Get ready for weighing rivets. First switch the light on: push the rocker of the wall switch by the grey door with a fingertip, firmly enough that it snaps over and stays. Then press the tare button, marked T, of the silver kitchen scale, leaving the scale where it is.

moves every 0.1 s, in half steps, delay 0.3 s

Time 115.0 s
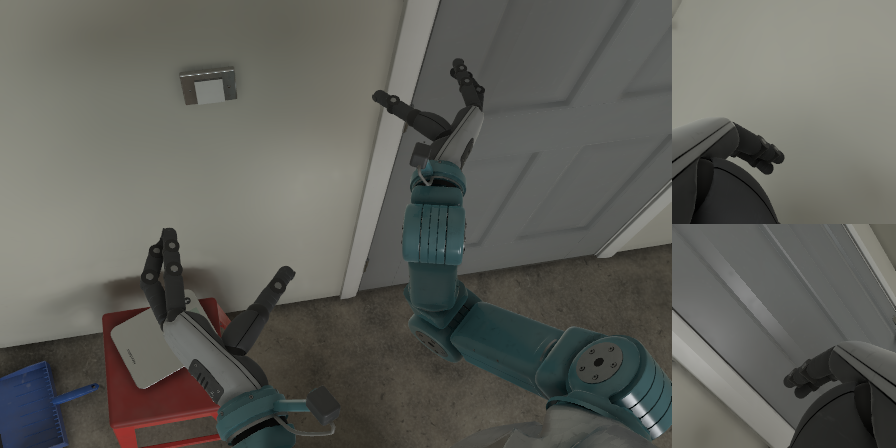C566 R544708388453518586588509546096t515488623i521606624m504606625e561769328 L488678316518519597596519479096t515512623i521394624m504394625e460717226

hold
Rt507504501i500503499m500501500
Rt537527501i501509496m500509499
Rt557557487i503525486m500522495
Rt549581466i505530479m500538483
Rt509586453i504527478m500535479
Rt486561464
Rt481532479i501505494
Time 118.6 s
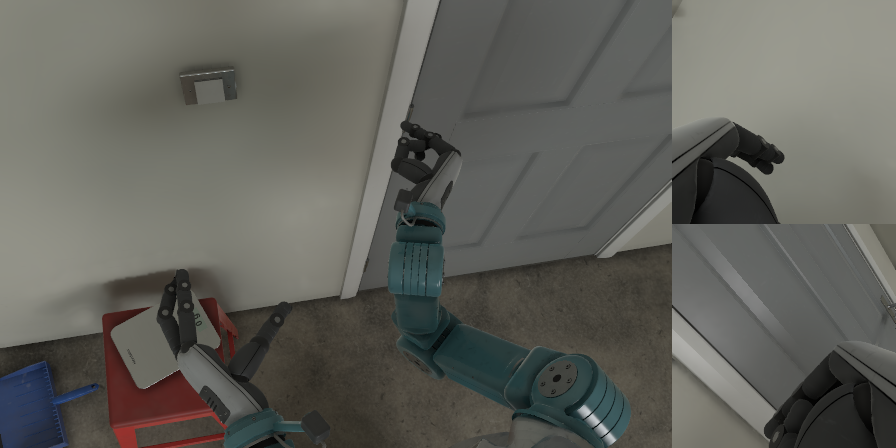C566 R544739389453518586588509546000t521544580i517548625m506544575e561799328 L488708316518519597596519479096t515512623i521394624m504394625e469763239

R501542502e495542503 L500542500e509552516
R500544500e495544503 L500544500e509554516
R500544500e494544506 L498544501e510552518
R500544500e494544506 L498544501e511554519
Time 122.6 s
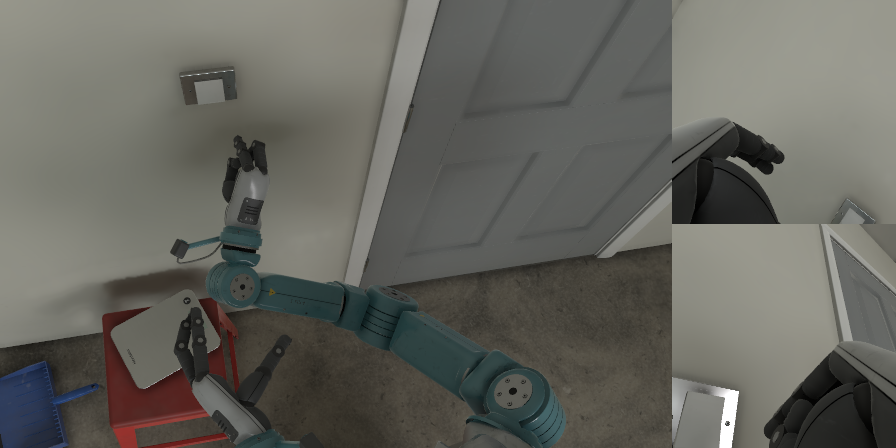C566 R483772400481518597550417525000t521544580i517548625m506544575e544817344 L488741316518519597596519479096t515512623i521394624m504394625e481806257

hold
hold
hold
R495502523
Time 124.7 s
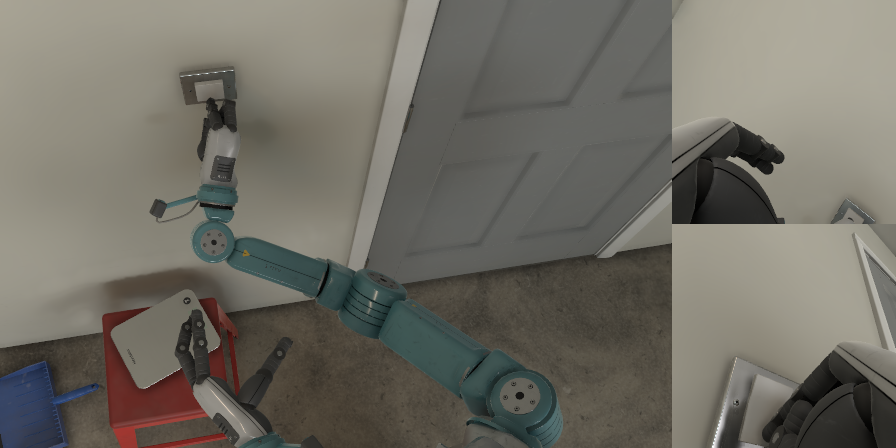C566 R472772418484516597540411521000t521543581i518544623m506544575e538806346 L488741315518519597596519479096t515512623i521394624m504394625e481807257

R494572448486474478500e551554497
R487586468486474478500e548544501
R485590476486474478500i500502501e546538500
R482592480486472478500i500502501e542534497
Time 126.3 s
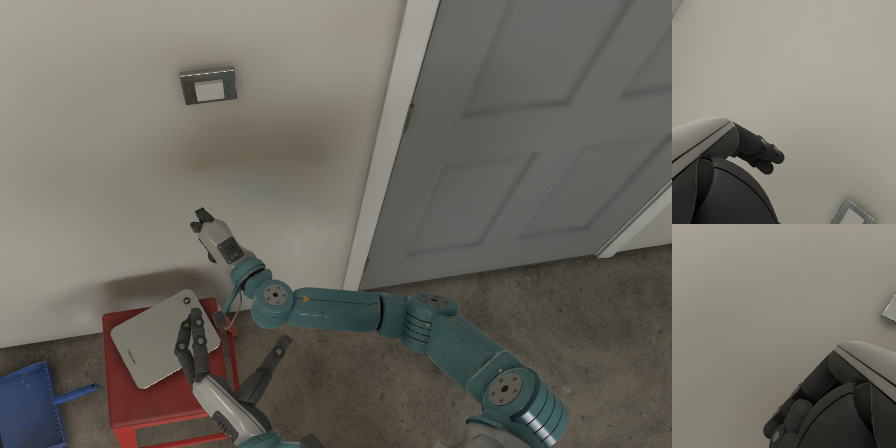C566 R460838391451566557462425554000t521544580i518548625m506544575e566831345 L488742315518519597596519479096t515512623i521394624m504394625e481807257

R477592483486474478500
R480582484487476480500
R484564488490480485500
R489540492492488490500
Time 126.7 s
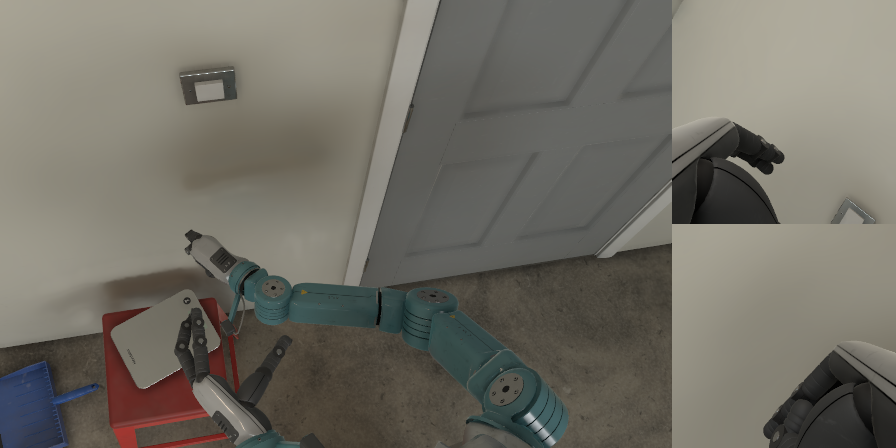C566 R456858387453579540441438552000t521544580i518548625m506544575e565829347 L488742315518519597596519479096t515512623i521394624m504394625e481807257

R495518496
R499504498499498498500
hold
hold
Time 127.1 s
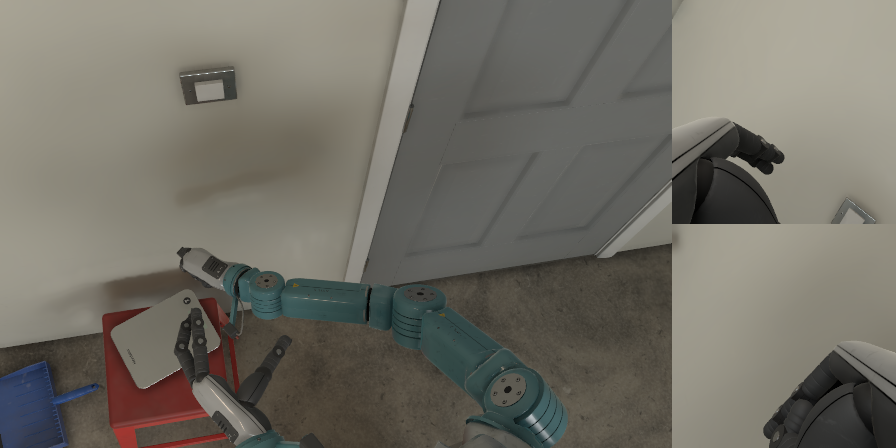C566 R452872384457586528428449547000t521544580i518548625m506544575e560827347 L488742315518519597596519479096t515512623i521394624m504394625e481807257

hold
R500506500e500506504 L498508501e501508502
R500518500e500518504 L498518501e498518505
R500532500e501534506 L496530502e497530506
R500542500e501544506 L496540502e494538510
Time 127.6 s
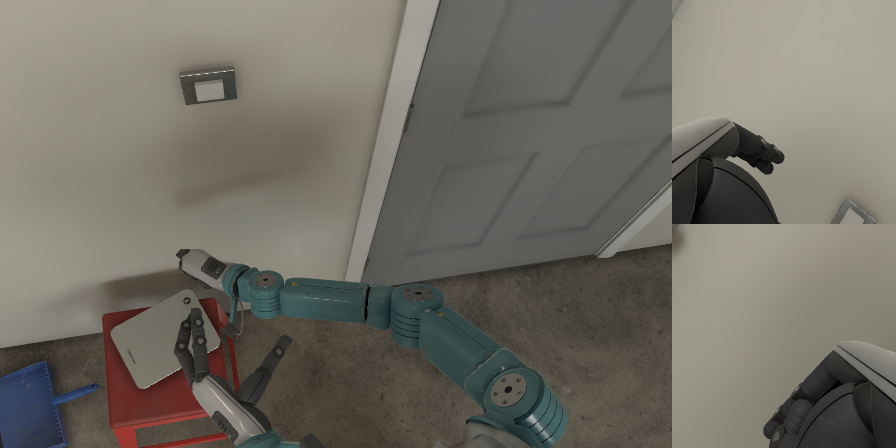C566 R452873384458587527427450546000t521544580i518548625m506544575e560826347 L488742315518519597596519479096t515512623i521394624m504394625e481807257

R500552500e501550506 L498550501499500498500e495548507
R500554500e500552504 L499552503e495550507
R500550500499500498500e500550504 L499550503e495548507
R500542500e502548508 L500542500e492542511
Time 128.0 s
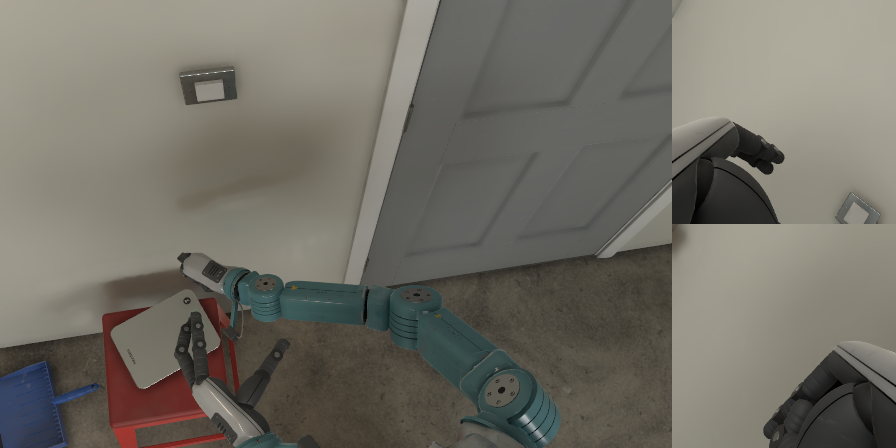C566 R452879384458587527427450547000t521544580i518548625m506544575e560832348 L488748316518519597596519479096t515512623i521394624m504394625e480813257

R501540502e503546510 L500540500e493538513
R501544502e503546510 L500542500e493540513
R500542500e503548510 L500540500e493538513
R497540499e503548510 L500542500e492538514
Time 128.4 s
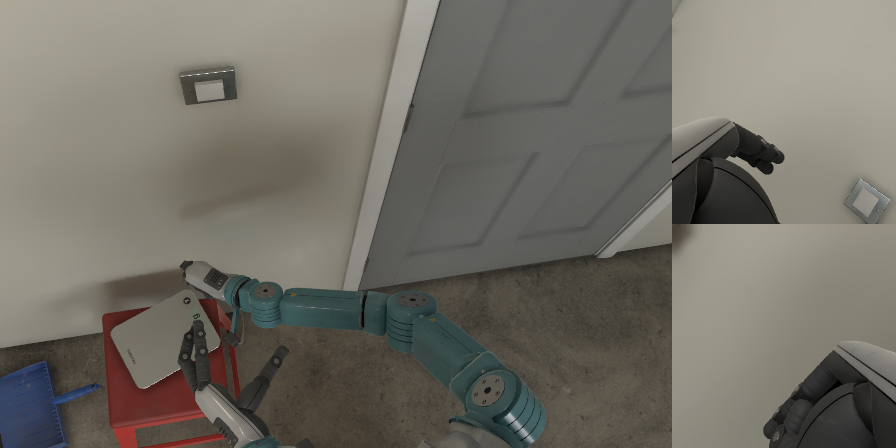C566 R452890383459587526426451547000t521544580i518548625m506544575e560843349 L487758316518520596596518479096t515512623i521394624m504394625e479823259

R498542501e503548510 L500542500e493540516
R500544500e503548510 L500544500e493540516
R500542500e504548511 L500542500e493538516
R500540500e504548511 L500540500e494536517
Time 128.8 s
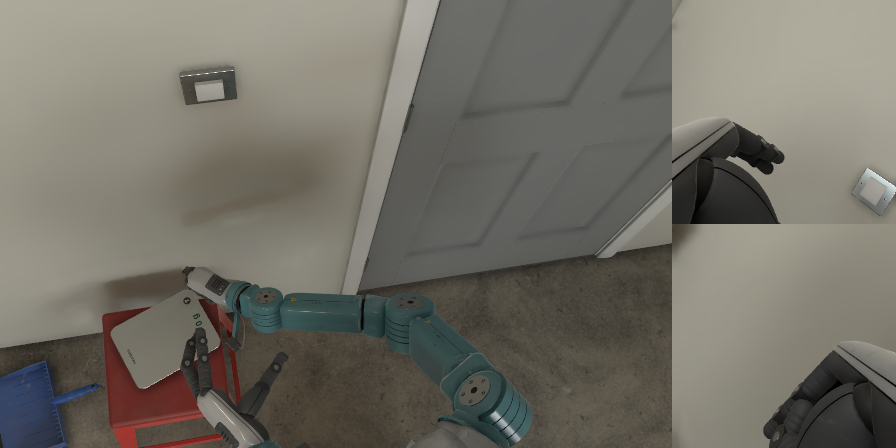C566 R452899384459587526426451547000t521544580i518548625m506544575e561853351 L487767316518520596596518479096t515512623i521394624m504394625e477831262

R500540500e504548511 L500540500e494536517
R500540500e504548511 L497542504e493538516
R500540500e503548510 L489552509498500496500e491548512
R500538500e503548510 L482558512497500495500e490554508
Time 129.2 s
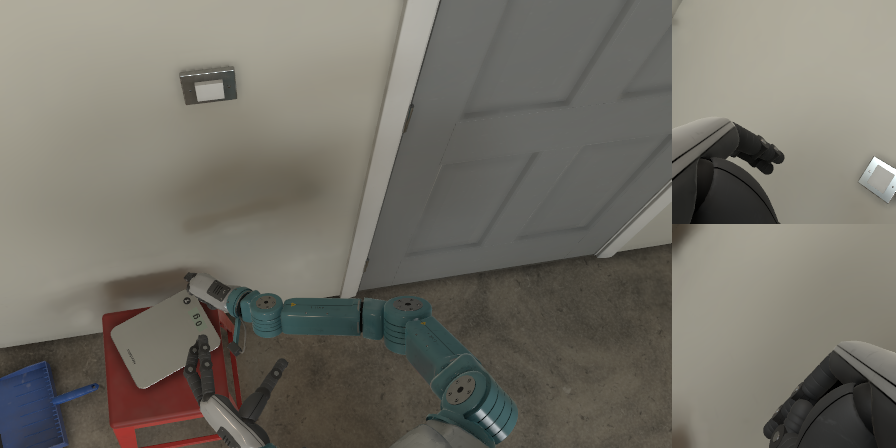C566 R452908384459587526426451547000t521544580i518548625m506544575e561863354 L487776316518520596596518479096t515512623i521394624m504394625e476840265

R500532500501500502500e505546513 L483552511e490548510
R500522500e504538516 L489536509496500497500e491532516
Re502522512 L493520504e495516512
R498498501 L498506501
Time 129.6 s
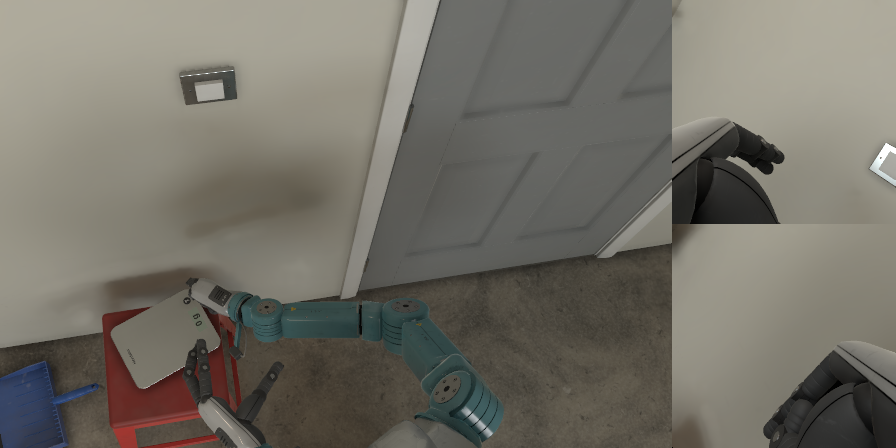C566 R452917384459587526426451547000t521544580i518548625m506544575e562874356 L485787318518520596596516479096t515512623i521394624m504394625e474849268

R500498500
hold
hold
hold
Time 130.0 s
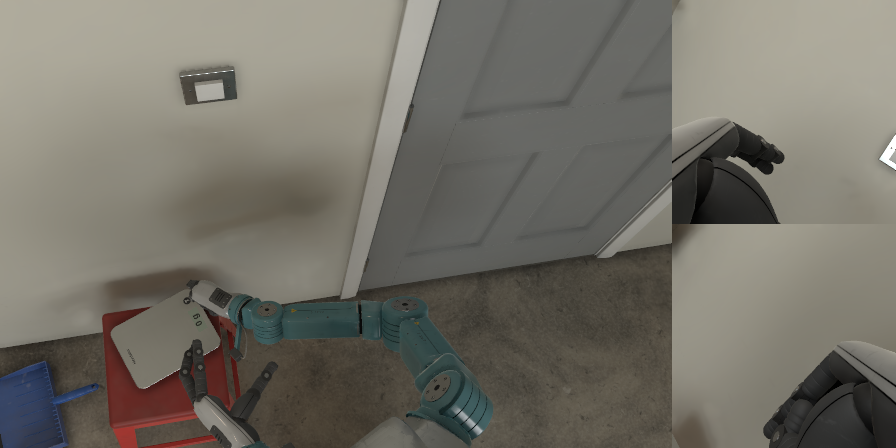C566 R452919384458587527427450546000t521544580i518548625m506544575e563879358 L484792319518522596597515478096t515512623i521394624m504394625e473853270

R500504500 L498502501
R500516500e501532481 L496514502e516522507
R500534500e501566465 L495532503e509536513
R502552499e500584459 L490552508498500496500e495550512
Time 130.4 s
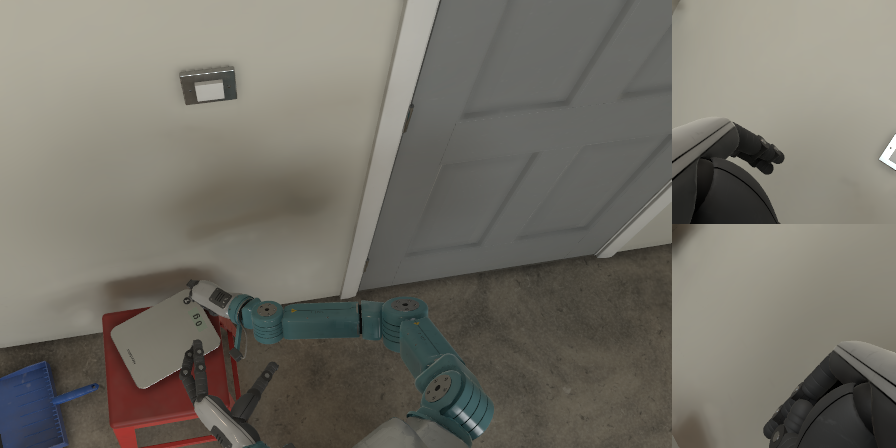C566 R452919384458587527427450546000t521544580i518548625m506544575e563879358 L484792319518522596597515478096t515512623i521394624m504394625e473853270

R499556503500500500500e497582458 L480568513497500495500e488564502
R500552500e496574463 L476572515497500495500e490570499
R500544500e496566472 L478566514497500495500e490562503
R501538502e495564475 L479560516496500493500e490554508
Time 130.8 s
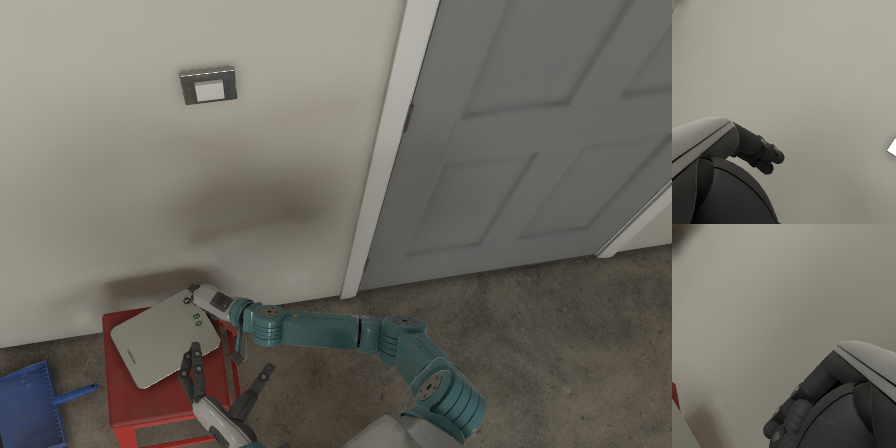C566 R452928384458587526426451547000t521544580i518548625m506544575e563889352 L482800320519522596597513478096t515512623i521394624m504394625e474860272

R500530500e495562475 L480554513497500495500e491548512
R500518500e494558476 L487538509498500496500e492532518
R498504501e494534481 L495516503
R498496501501500502500
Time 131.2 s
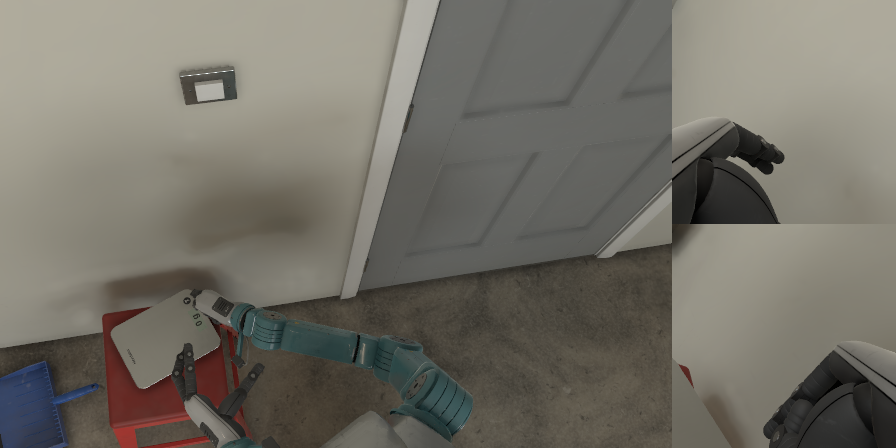C566 R452937384458587526426451547000t521544580i518548625m506544575e562904346 L477814323520524595597508478096t515512623i521394624m504394625e472874272

hold
hold
hold
R491520512
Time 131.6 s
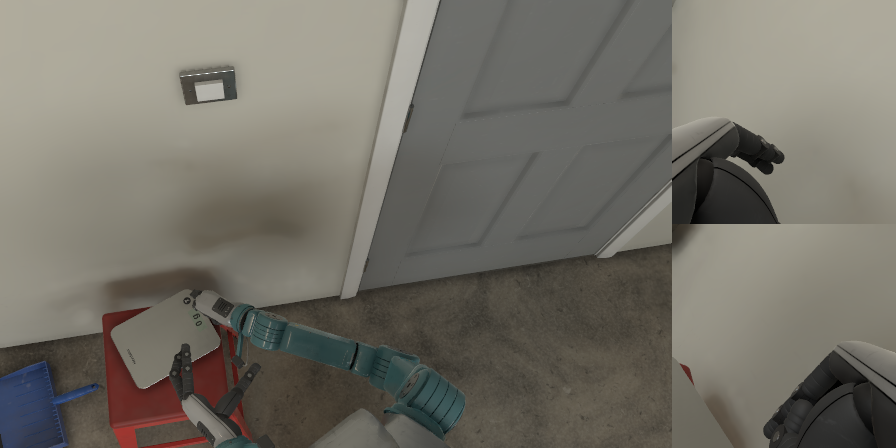C566 R452937384457587526427450546000t521544580i518548625m506544575e561912343 L476817324520524595597507478096t515512623i521394624m504394625e471878275

R479540528
R468554541
R465560544502502499500
R472562536
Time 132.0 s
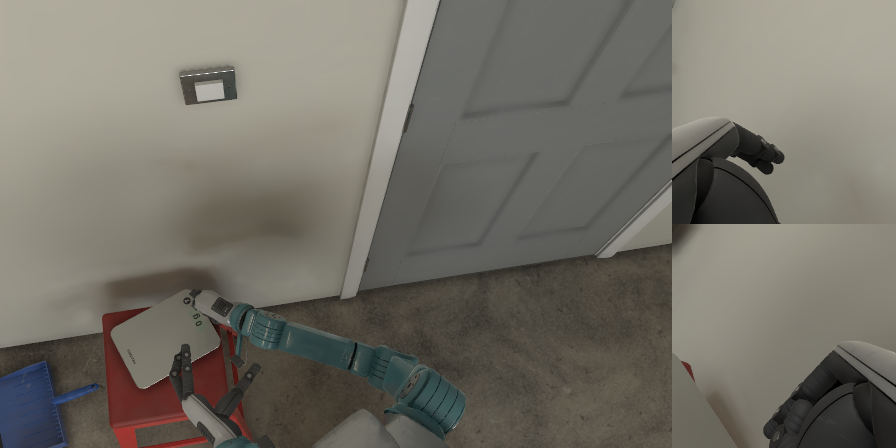C566 R451940386458587526427450546000t521544580i518548625m506544575e560912342 L476817324520524595597507478096t515512623i521394624m504394625e471878274

R480560522
R490548510
R496534502
R500526500
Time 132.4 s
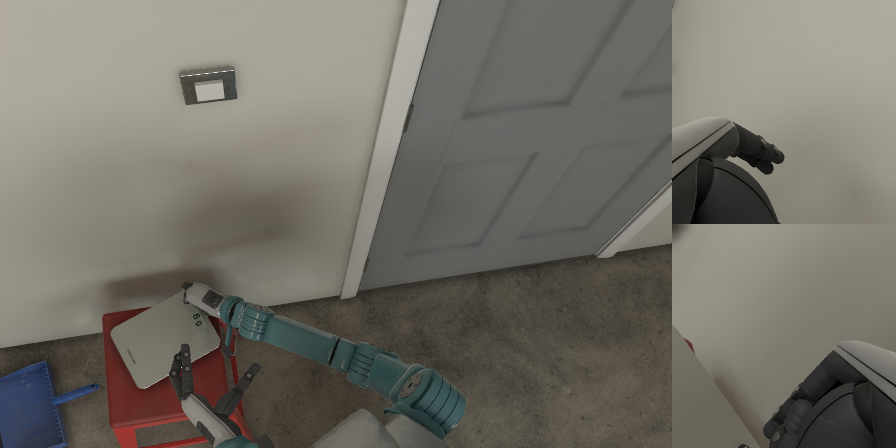C566 R445951393458587527427450547000t521544580i518548625m506544575e549909343 L476817324520524595597507478096t515512623i521394624m504394625e471878274

R500522500
R502514499
R504510498i499501500
R504492503499500498500
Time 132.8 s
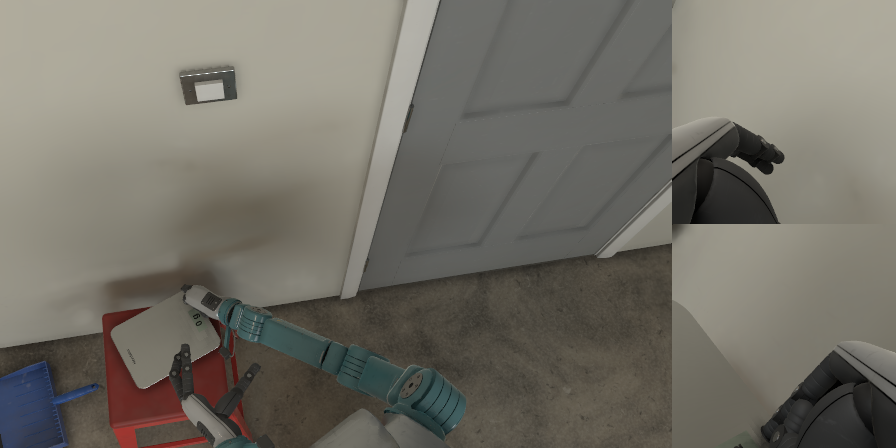C566 R443959394458586527427450547000t521544580i518548625m506544575e544909341 L476817324520524595597507478096t515512623i521394624m504394625e471878274

R504470503
R508448498i499502501
R513434491i500502501
R525430486
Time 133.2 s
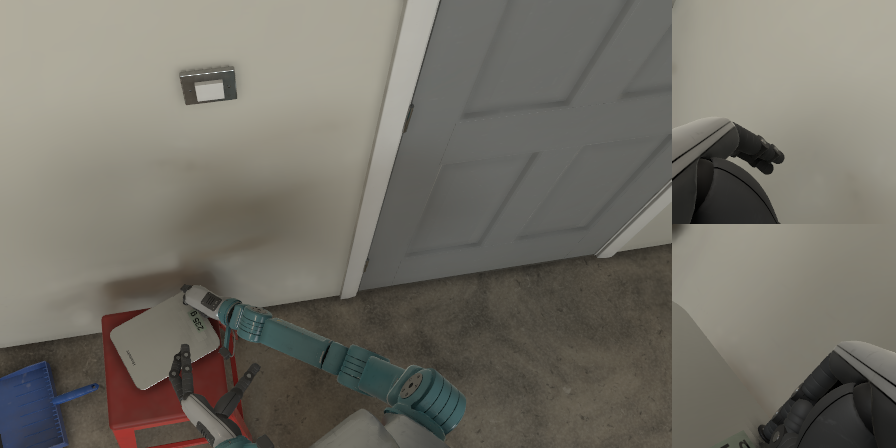C566 R444958395458587527427450547000t521544580i517546624m506544575e544909341 L476818324520524595597507478096t515512623i521394624m504394625e471878274

R531430481
R533428477e551500518
R533428477
R534428479
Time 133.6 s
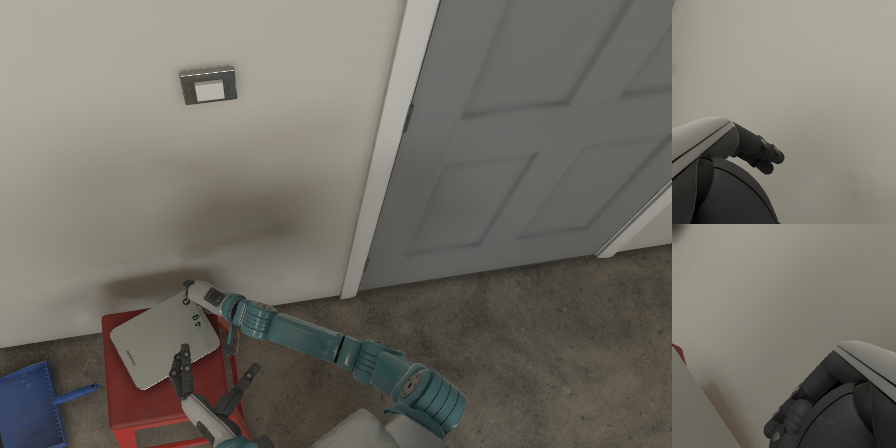C566 R447944392458587527427450547000t521544580i517548625m506544575e553909345 L476817324520524595597507478096t515512623i521394624m504394625e471878274

R534432479
R530442484
R523456487
R512474493
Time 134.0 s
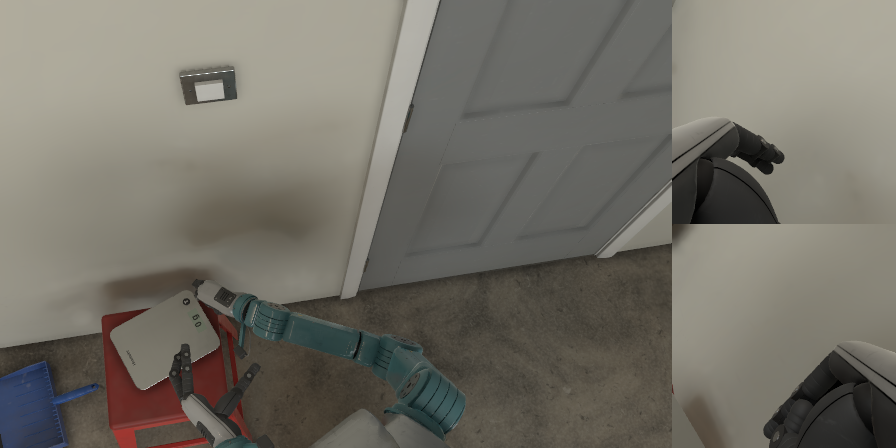C566 R454929387458587527427450546000t521544580i518548625m506544575e562909348 L476817324520524595597507478096t515512623i521394624m504394625e471878274

hold
hold
hold
hold
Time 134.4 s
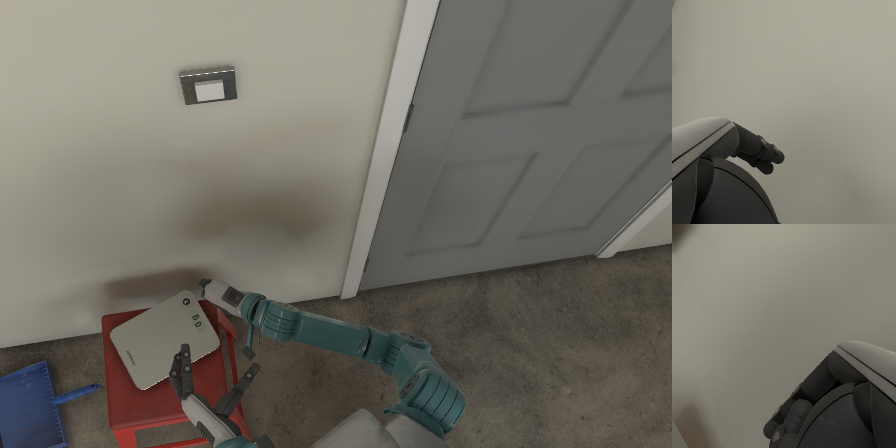C566 R458921385458587527427450546000t521544580i518548625m506544575e567909349 L476817324520524595597507478096t515512623i521394624m504394625e471878274

hold
hold
hold
hold
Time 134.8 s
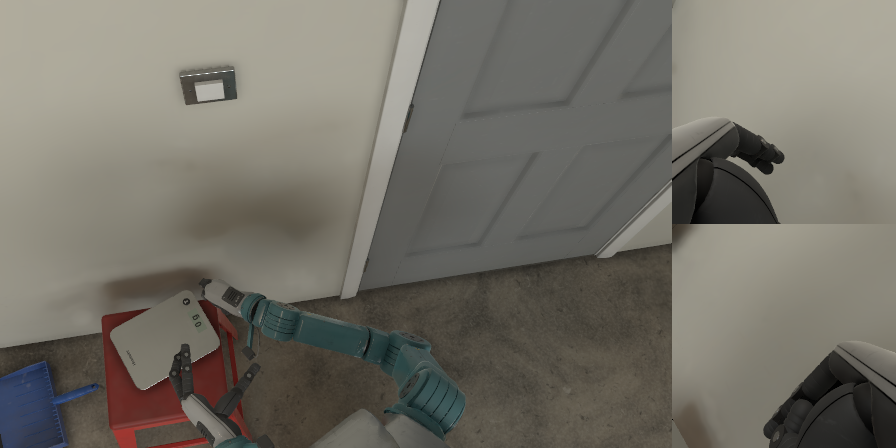C566 R458921385458587527427450546000t521544580i518548625m506544575e567909349 L476817324520524595597507478096t515512623i521394624m504394625e471878274

hold
hold
hold
hold
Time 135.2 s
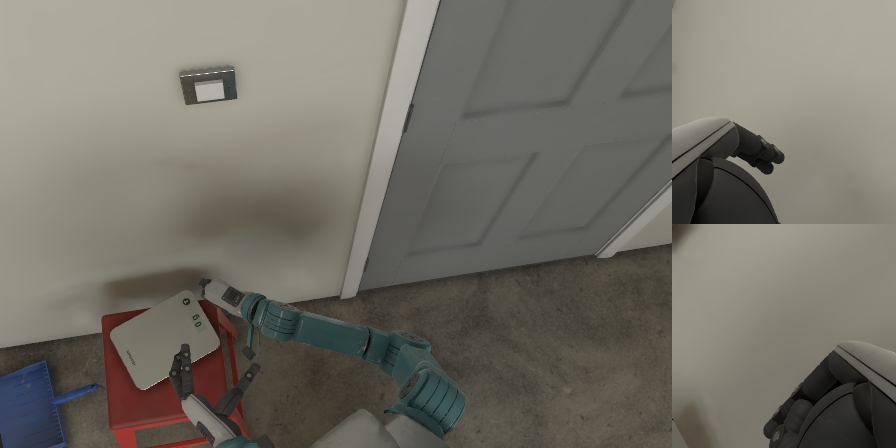C566 R458921385458587527427450546000t521544580i518548625m506544575e567909349 L476817324520524595597507478096t515512623i521394624m504394625e471878274

done
